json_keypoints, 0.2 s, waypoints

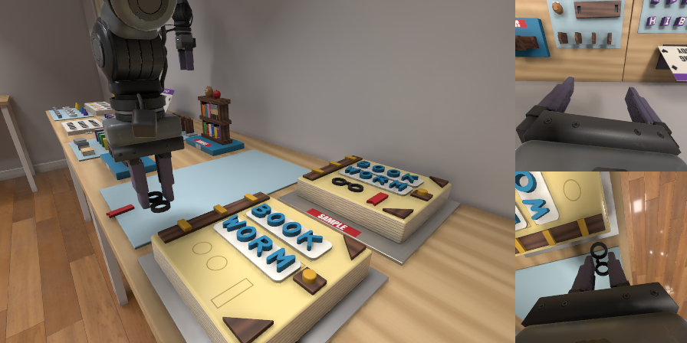R 130 -411 93, 0 0 -100, -99 -11 0, 26. L 429 405 267, 0 0 -100, 0 100 0, 94. Base. Camera 89 -811 287, 45 80 -39, 87 -50 -1
{"right": {"points": [129.7, -410.7, 213.2, 153.0, -408.2, 93.3, 106.9, -413.1, 93.2]}, "left": {"points": [429.4, 405.2, 387.1, 429.4, 462.1, 267.1, 429.4, 348.1, 267.2]}, "base": [0.0, 0.0, 0.000]}

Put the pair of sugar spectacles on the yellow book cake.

{"right": {"points": [143.8, -456.1, 225.2, 165.1, -453.2, 105.3, 122.9, -458.9, 105.2]}, "left": {"points": [429.5, 404.9, 387.2, 429.5, 462.0, 267.2, 429.5, 348.0, 267.2]}}
